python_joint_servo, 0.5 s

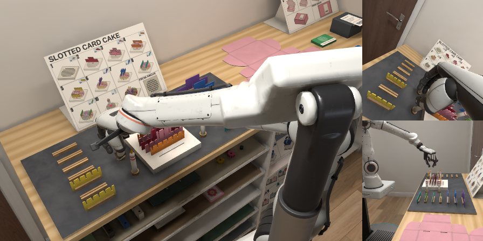R joints -32 -8 123 -45 36 42, 536 239 145, 10 0 -99, 99 11 10, 17, tips 21 47 176, 33 85 178, 9 85 178, -14 57 94, -30 56 84. Torso joints 440. Base. Camera -227 401 914, 67 -34 -66, -49 -87 -4
arm.servo_j([-0.562, -0.142, 2.139, -0.790, 0.629, 0.735])
arm.gripper.move(0.017)
arm.move_thumb(0.021, 0.047, 0.176)
arm.move_index(0.033, 0.085, 0.178)
arm.move_middle(0.009, 0.085, 0.178)
arm.move_ring(-0.014, 0.057, 0.094)
arm.move_little(-0.030, 0.056, 0.084)
torso.move(0.440)
base.move(0.000, 0.000, 0.000)

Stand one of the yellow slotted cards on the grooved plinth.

arm.servo_j([-0.799, -0.041, 2.173, -1.083, 0.683, 1.198])
